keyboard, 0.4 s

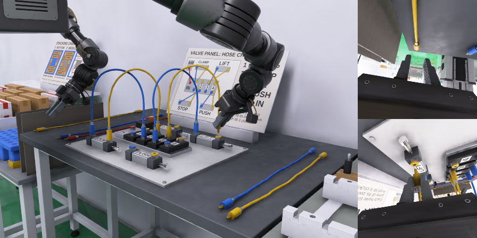R 132 261 1045, -40 75 52, -79 0 -61, 15. L -492 287 1273, -57 68 -46, 61 -2 -80, 29. Camera 345, 0 23 97, 100 -1 0

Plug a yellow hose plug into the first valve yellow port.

R> x15 L> a2 f1 w1 q1 j1
